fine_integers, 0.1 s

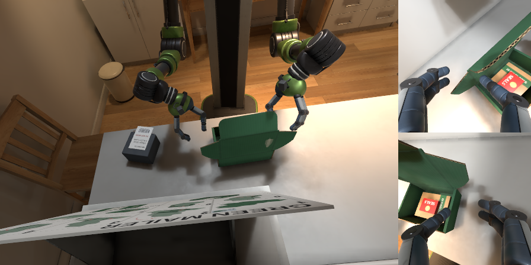R 668 -93 170, 46 39 -80, 49 -86 -14, 50, tips 0 -34 145, 12 33 146, -12 33 146. L 667 202 234, 71 -12 -70, -48 -80 -35, 55, tips 0 36 145, 12 -36 146, -12 -35 147. Base. Camera 1078 48 806, -53 -16 -83, -11 99 -12
66817,-9295,16998,-26531,-6359,-8187,4982,0,-3425,14506,1151,3264,14630,-1152,3269,14627,66717,20215,23431,-26204,9216,-11587,5476,0,3646,14535,1151,-3557,14635,-1151,-3522,14687,0,0,0

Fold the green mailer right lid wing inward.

70073,-7484,19497,-25152,-8386,-8620,5023,0,-3422,14477,1151,3343,14629,-1151,3346,14626,66711,22120,22960,-28471,7988,-11945,5501,0,3666,14538,1152,-3588,14639,-1152,-3470,14645,17,16,4
